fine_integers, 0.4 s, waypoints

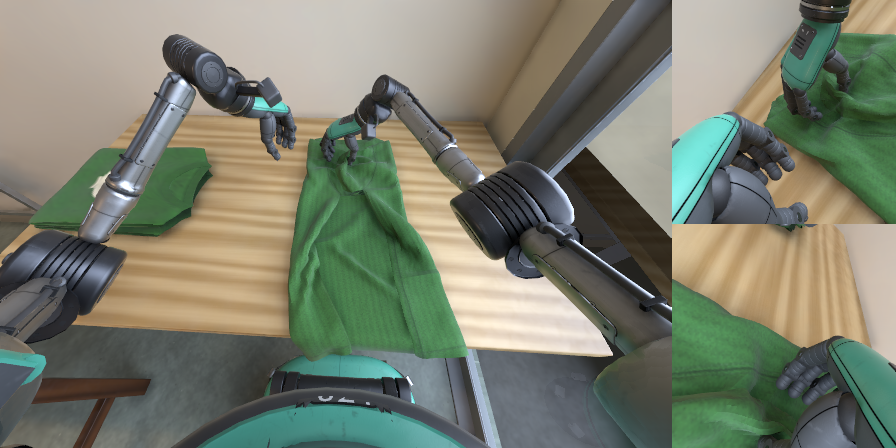R 669 24 828, 7 1 -100, 27 96 3, 44, tips 15 17 124, 21 76 125, 4 76 125, -13 76 121, -28 79 109. L 573 150 930, -2 -2 -100, -91 41 1, 30, tips 15 -24 125, 21 -69 126, 4 -69 125, -12 -69 122, -28 -71 109. Base. Head 3 46. Camera 149 4 1248, 57 4 -82, 5 -100 -1
66874,2377,82832,4215,30481,344,4417,1512,1727,12410,2072,7649,12500,394,7639,12525,-1255,7635,12150,-2786,7876,10926,57333,14977,92979,16947,-26111,155,2982,1537,-2434,12450,2101,-6930,12551,386,-6902,12544,-1235,-6939,12201,-2787,-7094,10936,0,0,0,507,7981

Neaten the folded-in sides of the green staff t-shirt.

66661,2085,86669,5791,30324,1176,4498,1499,1744,12410,2070,7644,12503,399,7629,12560,-1252,7640,12146,-2790,7892,10925,57327,14967,93007,16949,-26115,158,2995,1535,-2445,12450,2098,-6899,12482,367,-6883,12482,-1232,-6945,12198,-2784,-7109,10937,-16,0,0,501,7982
